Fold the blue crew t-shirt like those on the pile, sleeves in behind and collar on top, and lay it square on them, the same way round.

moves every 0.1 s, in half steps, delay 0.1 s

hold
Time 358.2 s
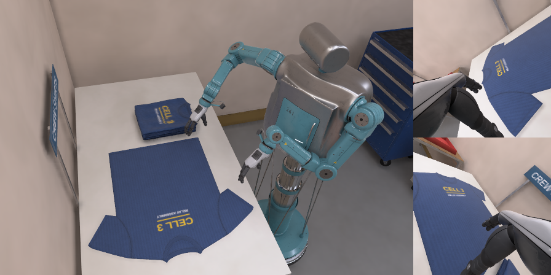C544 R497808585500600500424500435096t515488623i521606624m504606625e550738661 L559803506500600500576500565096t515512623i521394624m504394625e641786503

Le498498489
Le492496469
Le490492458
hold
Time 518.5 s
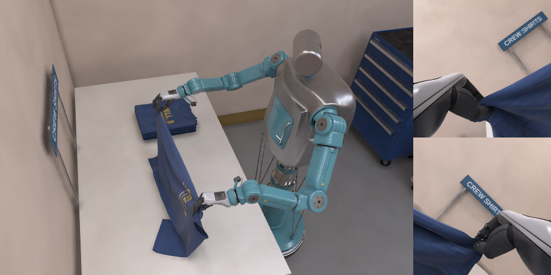C544 R449783589447583485420444476000t516538624i522553626m503552624e547777649 L502783443443582499580556523000t514466625i517451625m504451626e617782456

R524528509499500496500 L528528510501500496500
R521524507 L523524508
R518518504503500499500 L520520505499500497500
R510512501 L512512502
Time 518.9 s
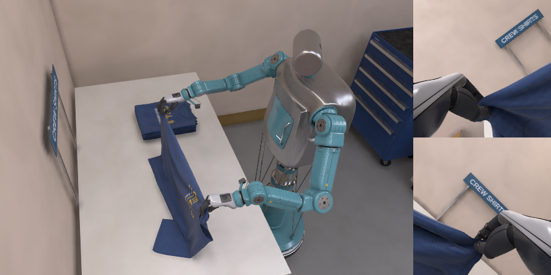C544 R454788590448584485419446476000t516538624i522553626m503552624e550780651 L508789445445583499581554524000t514466625i517451625m504451626e623784457

R504506501
hold
L500500500
hold
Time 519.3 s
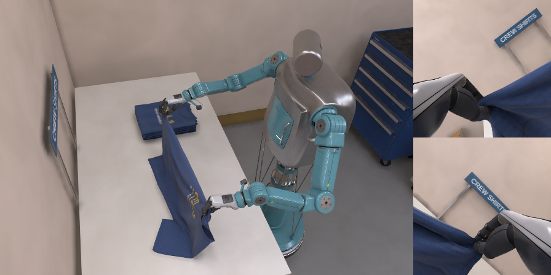C544 R454790590449585485419447476000t516538624i522553626m503552624e551780652 L509790445445584498581554523000t514466625i517451625m504451626e623784457

hold
hold
hold
hold
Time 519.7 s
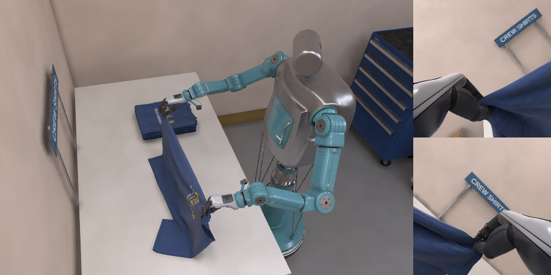C544 R454790590449585485419447476000t516538624i522553626m503552624e551780652 L509790445445584498581553523000t514466625i517451625m504451626e623784457

hold
hold
hold
hold
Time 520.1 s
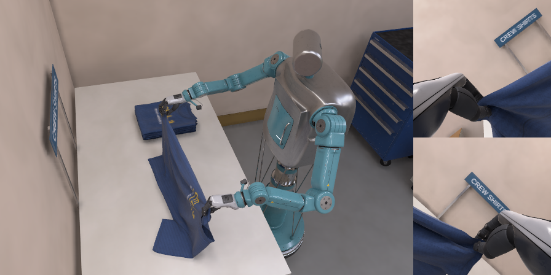C544 R454790590449585485419447476000t516538624i522553626m503552624e551780652 L509790445445584498581553523000t514466625i517451625m504451626e623784457

hold
hold
hold
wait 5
R506506502 L508506503
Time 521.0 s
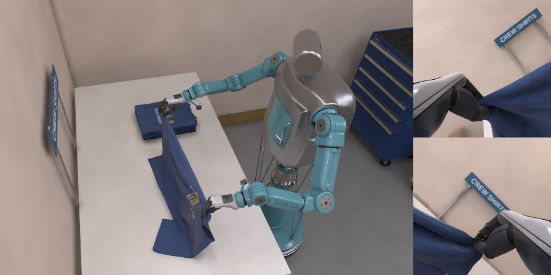C544 R454790590449585485419447476000t516538624i522553626m503552624e551780652 L509790445445584498581553523000t514466625i517451625m504451626e623784457

R513512505 L513512505501500498500
R519518507501500498500 L520518505
R521522506 L523522506
R525526507 L525526507501500498500
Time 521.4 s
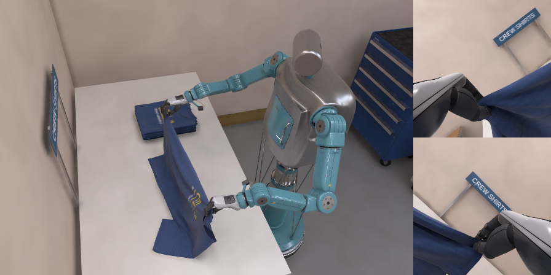C544 R458793591449585486419447475000t516538624i522553626m503552624e554782653 L512793446446584499582553524000t514466625i517451625m504451626e627786458

R529528508501500498500e523508519 L527528508
R528528510 L529528508499498497500
R528530510499500497500 L531530509
R531532509499500497500 L531530509501500498500
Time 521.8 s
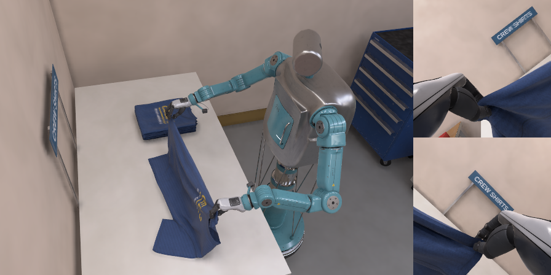C544 R464799593450586485418448475000t516538624i522553626m503552624e559784657 L518799447447585498582552524000t514466625i517451625m504451626e634788461

R531532509501500498500 L531532509501500498500
R531532509 L531532509
R528532510501500498500 L531532509501500498500
R528530510 L531532509501500496500
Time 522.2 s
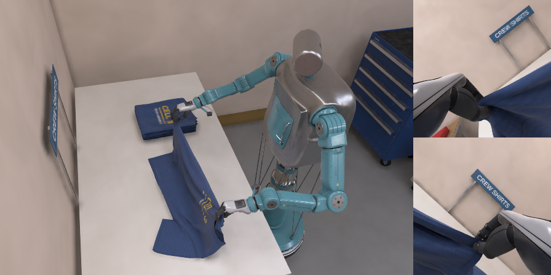C544 R470806595452586485417449475000t516538624i522553626m503552624e565787660 L525806449448586498583551524000t514466625i517451625m504451626e641789463

R528530510501500498500 L529530508
R531532509501500498500 L529530508499500497500
R531532509501500498500 L531530509499500497500
R531532509501500496500 L531532509
